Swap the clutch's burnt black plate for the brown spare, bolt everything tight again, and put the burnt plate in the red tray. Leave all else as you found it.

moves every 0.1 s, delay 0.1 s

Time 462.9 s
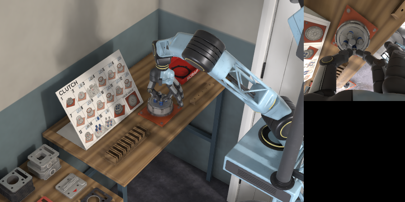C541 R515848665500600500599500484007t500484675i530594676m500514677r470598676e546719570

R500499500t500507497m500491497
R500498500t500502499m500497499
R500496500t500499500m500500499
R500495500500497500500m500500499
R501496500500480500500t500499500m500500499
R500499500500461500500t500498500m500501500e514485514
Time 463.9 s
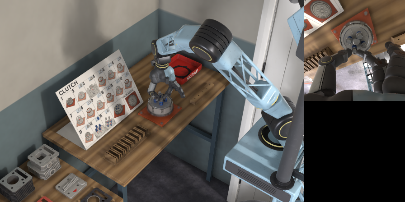C541 R515847665501600500589499547011t500481675i530597675m500516677r470600674e553711577

R500500500500449501500i500515491r500513491
R500500500500449500500i500516489r500513491
R501499500500449500500i500513491r500512491
R500499500500449500500t500499500i500510492r500509493
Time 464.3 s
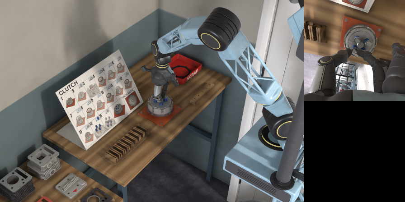C541 R515847665500600500535500594013t500480676i530614666m500517678r470615665e560706586

R501499500500449500500i500506495m500501500r500505495
R500500500500449500500r500503497e513493517
R501500500500449500500i500502498r500503497
R500500500500449500500r500503497
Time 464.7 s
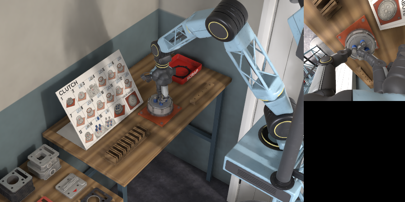C541 R515847665500600501464500593015t500480676i530623658m500518678r470621660e567702593

R500500501500449500500
R500500500499449500500r500503497
R500499500499449500500r500503497e511496514
R501500500500450500500
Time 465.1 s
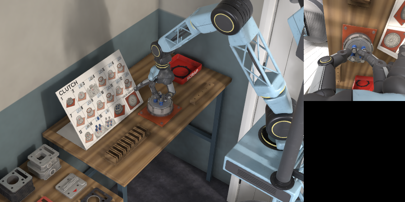C541 R515847665500600500411500546015t500480676i530624657m500518678r470620661e572699601

R500500500500451500500r500503497
R500500500500451500500r500503497
R500499501500451500500r500503497
R500500500500451500500r500503497
